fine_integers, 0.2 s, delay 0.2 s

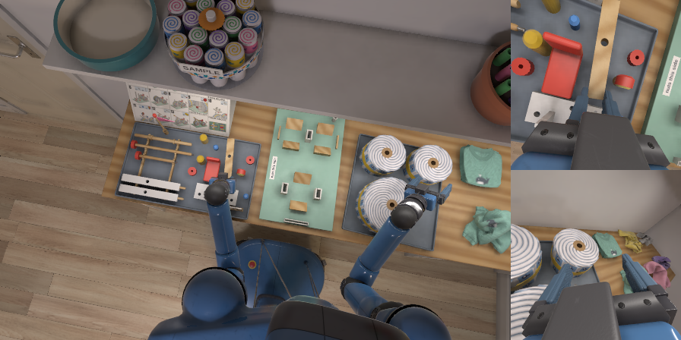R 525 -435 203, 67 -60 -42, -28 -74 61, 94. L 435 307 64, 40 0 -91, 10 -99 4, 29. Base. Camera 217 151 1312, 22 4 -98, 18 -98 0
52511,-43511,20308,21735,135,10249,9400,43491,30651,6382,30472,1693,6425,2860,0,0,0

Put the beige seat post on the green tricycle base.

52557,-43499,20276,21738,139,10241,9400,49503,24572,13092,26455,6106,5101,0,3,-2,-1
